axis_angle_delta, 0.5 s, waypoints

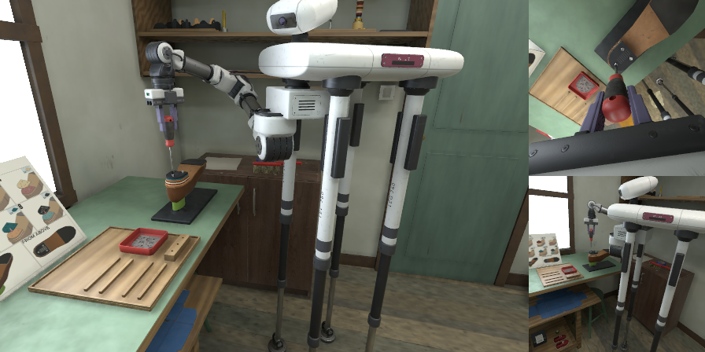R 561 -139 332, -2 3 -100, -86 -50 0, 32. Base. Camera 567 874 521, -30 -89 -35, -95 31 2

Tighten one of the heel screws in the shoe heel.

position: 0.2 0.2 -0.2; rotation: -0.01 -0.01 -1.00 46.1; gripper: 2.2
base: 0.0 0.0 0.0
